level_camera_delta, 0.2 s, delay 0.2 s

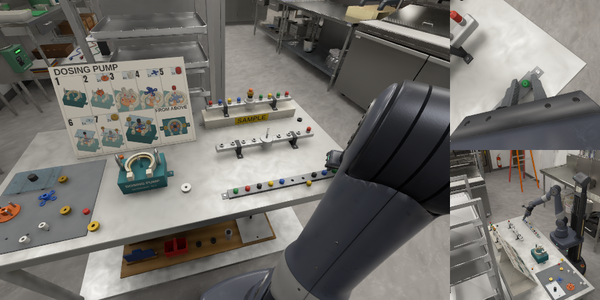R 381 515 451, 16 85 50, 95 0 -30, 28. Base. Camera 543, 0 69 73, 100 0 0

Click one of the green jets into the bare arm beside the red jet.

R500501500500500500472
